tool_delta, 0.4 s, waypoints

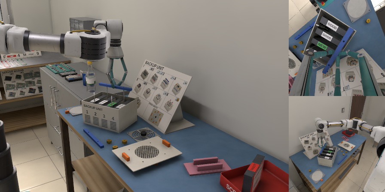R -146 457 1396, -2 100 -5, 49 5 87, 12, tips 0 -16 199, 7 8 197, -7 8 197. Base. Camera 1463, 0 35 94, 100 -1 0

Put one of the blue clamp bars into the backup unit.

R500501509500500500488t500511496i495493498m505493498
